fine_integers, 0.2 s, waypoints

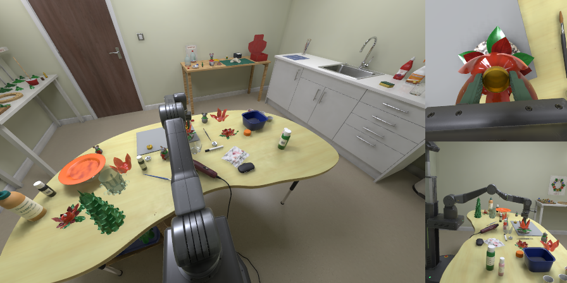R 825 1 92, 0 0 -100, -12 -99 0, 44. Base. Camera -86 -17 738, 73 -15 -66, -20 -98 0
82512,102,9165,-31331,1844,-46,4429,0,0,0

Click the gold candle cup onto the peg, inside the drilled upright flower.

82453,94,7971,-31330,1849,19,3430,14,7,2
